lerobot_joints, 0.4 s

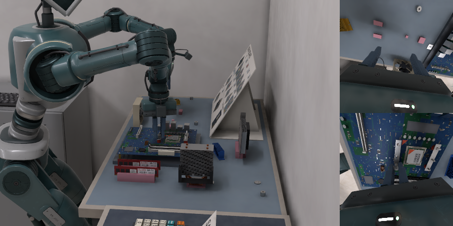R joints 112 30 -125 119 -83 61 169, 372 -114 62, 0 0 -100, 100 3 0, 12. L joints 101 45 -102 105 96 -84 42, 453 188 125, 1 1 -100, -29 -96 -1, 80. Torso joints 344. Base. Camera 101 -1721 708, 18 93 -33, 98 -19 0
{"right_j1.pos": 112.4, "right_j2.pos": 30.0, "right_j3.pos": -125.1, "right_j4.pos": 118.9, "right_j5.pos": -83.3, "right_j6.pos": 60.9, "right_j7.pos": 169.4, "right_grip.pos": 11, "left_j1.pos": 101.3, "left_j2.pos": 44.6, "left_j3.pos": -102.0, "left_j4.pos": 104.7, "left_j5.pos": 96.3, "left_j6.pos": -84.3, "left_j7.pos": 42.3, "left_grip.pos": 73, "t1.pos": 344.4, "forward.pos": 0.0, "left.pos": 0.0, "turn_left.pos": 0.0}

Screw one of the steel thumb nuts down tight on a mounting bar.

{"right_j1.pos": 112.4, "right_j2.pos": 30.0, "right_j3.pos": -125.0, "right_j4.pos": 118.9, "right_j5.pos": -83.3, "right_j6.pos": 61.0, "right_j7.pos": 168.9, "right_grip.pos": 25, "left_j1.pos": 101.3, "left_j2.pos": 44.6, "left_j3.pos": -102.0, "left_j4.pos": 104.7, "left_j5.pos": 96.3, "left_j6.pos": -84.3, "left_j7.pos": 42.3, "left_grip.pos": 73, "t1.pos": 344.5, "forward.pos": -0.1, "left.pos": 0.0, "turn_left.pos": 0.0}
